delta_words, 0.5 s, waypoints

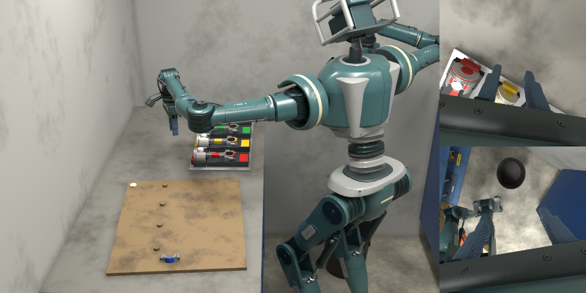R 567 842 2119, 0 100 0, 82 -1 57, 80. L -208 912 1802, 0 100 0, -30 0 95, 36. Base. Camera 1025, -2 48 88, 100 4 0

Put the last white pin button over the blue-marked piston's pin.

R right 0 L left 101 down 3 near 177 ccw 19 B500500500
